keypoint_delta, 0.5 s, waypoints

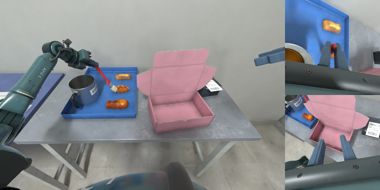R 330 156 316, -51 64 57, 75 1 66, 34. L -259 335 608, 42 65 63, 89 -45 -13, 10. Base. Camera 530, 0 68 74, 100 0 0

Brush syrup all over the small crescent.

R500500500 L478490502488507501505498499 B500500500
